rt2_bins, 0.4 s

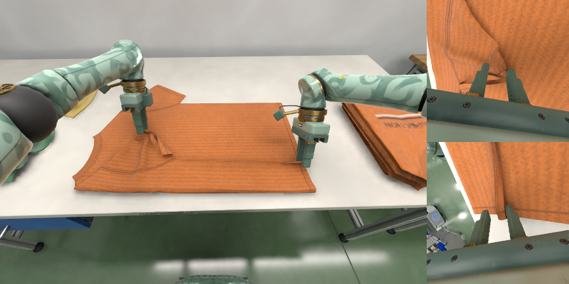R 458 -265 833, -56 1 -83, 83 0 -56, 28. L 578 235 844, -42 0 -91, 91 -2 -42, 30. Base. Head 0 52. Camera 177 0 1283, 62 0 -79, 0 -100 0

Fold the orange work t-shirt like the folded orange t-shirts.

0 147 128 130 127 94 127 191 147 128 129 128 93 128 185 128 128 128 128 128
